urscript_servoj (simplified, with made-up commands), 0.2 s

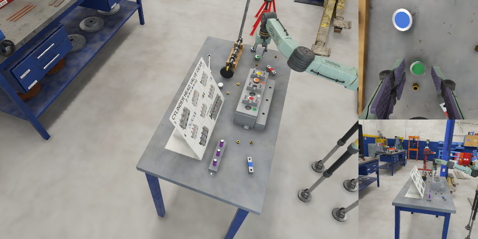R joints -31 106 96 79 -107 -88 14, 816 -85 47, 0 0 -100, -87 -50 0, 46. Torso joints 602. Base. Camera 407 1252 1107, 38 -47 -80, -80 -60 -3
servoj([-0.5475, 1.8498, 1.6694, 1.3713, -1.8595, -1.5308, 0.2462])
rq_move(157)
set_torso([0.602])
set_base([0.000, 0.000, 0.0000])

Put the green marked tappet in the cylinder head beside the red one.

servoj([-0.5460, 1.8501, 1.6941, 1.3771, -1.8648, -1.5074, 0.2459])
rq_move(208)
